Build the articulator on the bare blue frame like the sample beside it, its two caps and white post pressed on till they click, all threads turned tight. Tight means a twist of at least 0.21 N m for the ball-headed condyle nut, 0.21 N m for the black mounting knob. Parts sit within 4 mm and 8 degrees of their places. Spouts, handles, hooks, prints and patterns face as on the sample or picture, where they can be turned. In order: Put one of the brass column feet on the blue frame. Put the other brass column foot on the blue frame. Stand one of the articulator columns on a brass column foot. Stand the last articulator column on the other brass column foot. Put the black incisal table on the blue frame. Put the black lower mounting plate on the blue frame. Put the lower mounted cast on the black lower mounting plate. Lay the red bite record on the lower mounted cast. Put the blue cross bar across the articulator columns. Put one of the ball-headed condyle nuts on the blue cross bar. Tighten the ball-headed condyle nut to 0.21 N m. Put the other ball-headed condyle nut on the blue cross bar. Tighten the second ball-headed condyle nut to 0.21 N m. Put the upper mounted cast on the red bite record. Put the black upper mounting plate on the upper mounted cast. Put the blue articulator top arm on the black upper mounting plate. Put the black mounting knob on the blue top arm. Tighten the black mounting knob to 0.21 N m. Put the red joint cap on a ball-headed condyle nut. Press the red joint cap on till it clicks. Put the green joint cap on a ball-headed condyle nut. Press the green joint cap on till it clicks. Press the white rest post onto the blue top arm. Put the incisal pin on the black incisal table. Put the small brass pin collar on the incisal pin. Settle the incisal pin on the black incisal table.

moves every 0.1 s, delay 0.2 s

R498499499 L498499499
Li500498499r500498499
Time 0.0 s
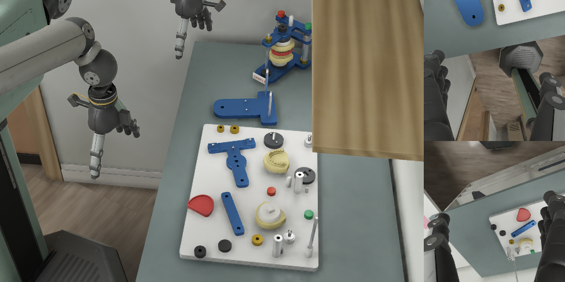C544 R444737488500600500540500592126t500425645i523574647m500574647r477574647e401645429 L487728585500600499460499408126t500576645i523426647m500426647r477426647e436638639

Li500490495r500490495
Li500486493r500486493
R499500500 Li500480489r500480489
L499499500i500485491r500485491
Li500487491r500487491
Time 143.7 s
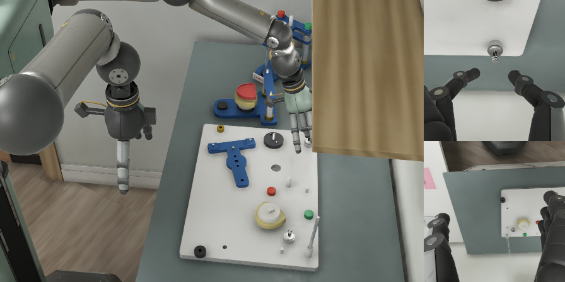C544 R461711456500600500510500600126t500425645i523574647m500574647r477574647e441620386 L571783555537592493519500598040t500529645i523398629m500472646r477399631e478687584

L498509500
L498514501
L499518501
L499519500
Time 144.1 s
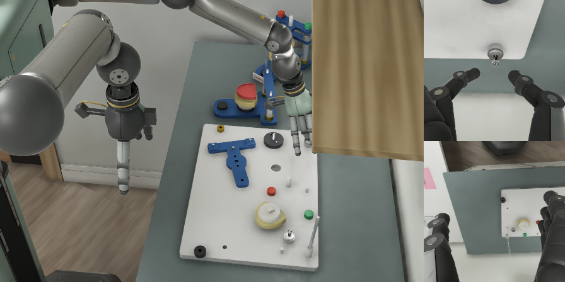C544 R461711455500600500510500600126t500425645i523574647m500574647r477574647e441620386 L571787555537593493519500598040t500529645i523398629m500472646r477399631e478690582

L498516499
L498512500
L498508500
L499503500
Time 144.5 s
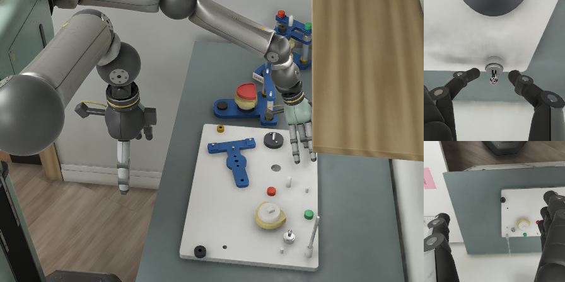C544 R461711455500600500510500600126t500425645i523574647m500574647r477574647e441620386 L571795555537593493519500598040t500529645i523398629m500472646r477399631e478694578

hold
hold
hold
L498499500499499500500t500497500m500503500r500498498
L497499500t500496500m500504500
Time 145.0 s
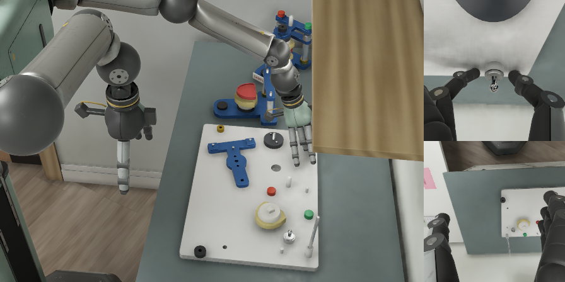C544 R461711455500600500510500600126t500425645i523574647m500574647r477574647e441620386 L571796555537593493519500598040t500529645i523398629m500472646r477399631e478695577

Lt500496500m500504500
L498498500500501500500t500496500m500504500
Lt500496500m500504500
L498499500500500500500t500496500m500504500
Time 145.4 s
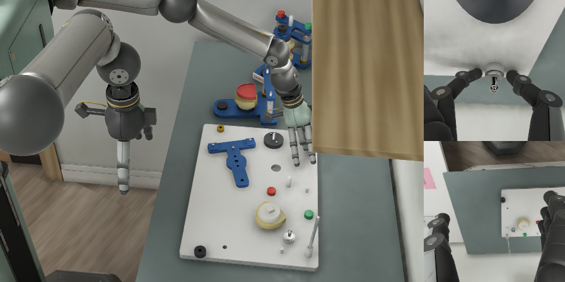C544 R461711455500600500510500600126t500425645i523574647m500574647r477574647e441620386 L571796556537593492519501598032t500525645i523398629m500476646r477400631e478695577

L498499499t500496500m500504500
Lt500496500m500504500
Lt500499500m500504500
L498498500t500498499m500504498r500498498
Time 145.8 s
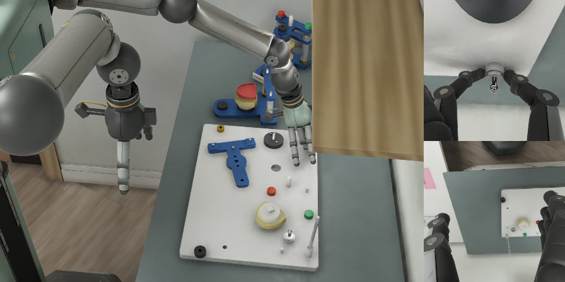C544 R461711455500600500510500600126t500425645i523574647m500574647r477574647e441620386 L571796555537593492519501598024t500522645i523398629m500480646r477400631e478695577

Lt500492497i500504504m500513495r500501500
L498497500t500485494i500506505m500521491r500504503
L498491500t500484494i500506505m500522491r500506505
L497484502i500506505r500505504
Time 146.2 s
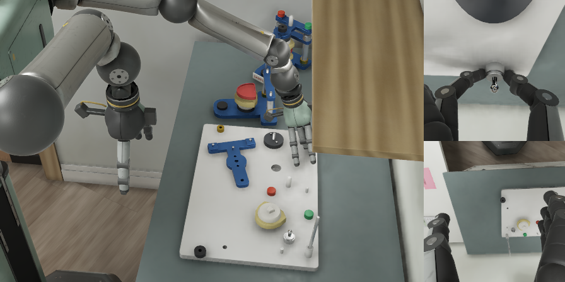C544 R461711455500600500510500600126t500425645i523574647m500574647r477574647e441620386 L571796555537593492519501598021t500521644i523400632m500482646r477404635e478695577

L494477508500499499500i500506505r500503502
L490473515500498500500i500507505m500522491r500503502
L485472526500497500500
L482473534500497500500r500503502
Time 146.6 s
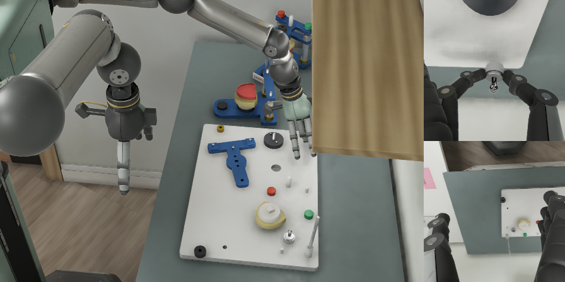C544 R461711455500600500510500600126t500425645i523574647m500574647r477574647e441620386 L569787559538592493518500598020t500520644i523408638m500482646r477410639e476690587

L479476539500496500500i500505503r500503502e483483537
L478476541500495500500
L477477542500495501500i500505503
L477478541500495501500
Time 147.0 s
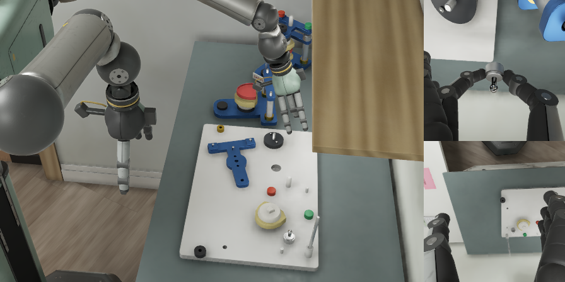C544 R461711456500600500510500600126t500425645i523574647m500574647r477574647e441620386 L561777576538592496511500599020t500520644i523413641m500482646r477412641e468683605

L478479540500495500500
L478478541500495500500i500502501
L478479540500496500500
L478482539500496500500
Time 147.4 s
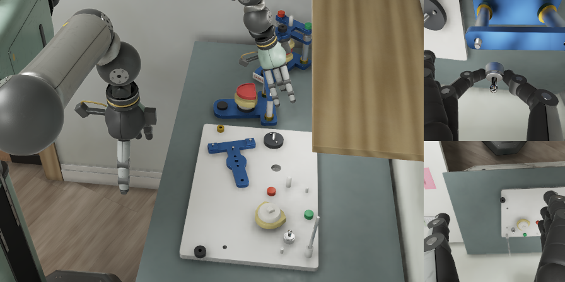C544 R461711456500600500510500600126t500425645i523574647m500574647r477574647e441620386 L552768594538592498504500600020t500520644i523416643m500482646r477413641e456678618

L481491535500497500500i500502501
L484499529500498500500
L490508517
L496511506500499500500
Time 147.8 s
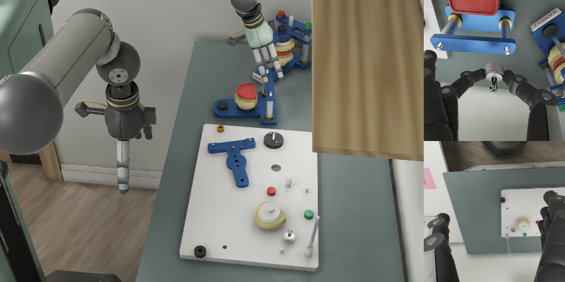C544 R461711456500600500510500600126t500425645i523574647m500574647r477574647e441620386 L544764610538592500500500600020t500520644i523418644m500482646r477413641e446676626

L499508500
hold
hold
hold
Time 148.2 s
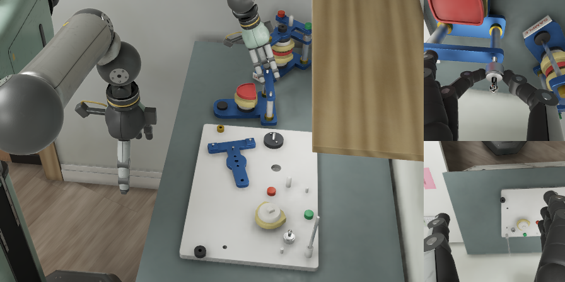C544 R461711456500600500510500600126t500425645i523574647m500574647r477574647e441620386 L544768612538592500499500600020t500520644i523418644m500482646r477413641e446677626

hold
hold
L499501499
L499503500500500501500
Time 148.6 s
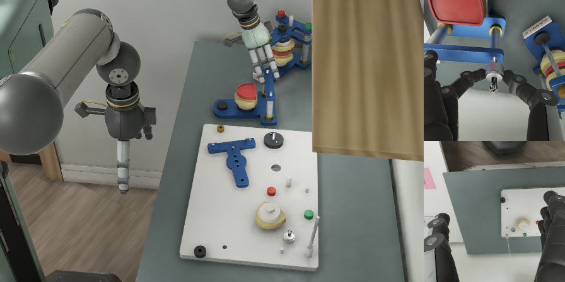C544 R461711456500600500510500600126t500425645i523574647m500574647r477574647e441620386 L543767612538592500499500600020t500520644i523418644m500482646r477413641e446677626

L499503500
L499502499
L498502499
L498503499
